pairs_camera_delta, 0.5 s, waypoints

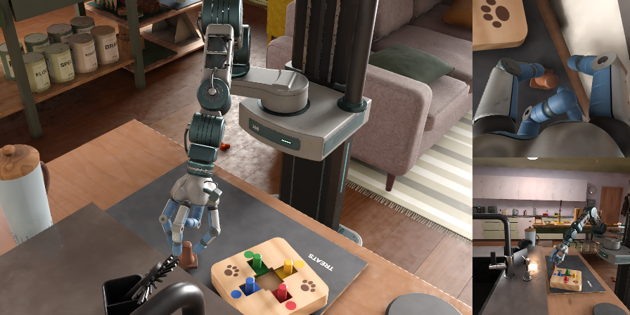R -114 194 1193, -19 98 8, -94 -20 27, 38, tips 0 -29 157, 48 0 158, 0 29 157, 23 0 98. Camera 1712, 0 -81 -59

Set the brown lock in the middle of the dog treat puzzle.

position x=+0 y=+2 z=+1 rotation rx=-0.1 ry=+0.0 rz=+0.0 grip=-14 thumb thumb_x=+0 thumb_y=+7 thumb_z=+0 index index_x=+0 index_y=+0 index_z=+0 middle middle_x=+0 middle_y=-7 middle_z=+1 ring ring_x=+0 ring_y=+0 ring_z=+0
